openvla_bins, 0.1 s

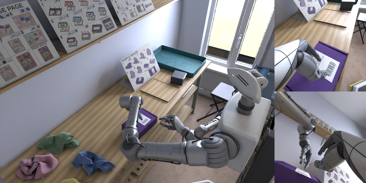R 161 199 1415, -81 -6 59, -23 -88 -41, 9, tips 16 33 134, 17 68 135, 7 47 80, -11 43 71. L 24 176 1501, 46 79 41, 15 38 -91, 19, tips 15 -28 135, 15 -80 136, 7 -47 80, -11 -44 71. Base. Camera 1172, -1 -78 -62

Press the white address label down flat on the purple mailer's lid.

128 128 128 128 128 128 22 128 128 128 128 128 128 128 128 128 128 128 128 122 127 134 128 128 128 41 128 128 128 128 128 128 128 128 128 128 128 128 128 128 128
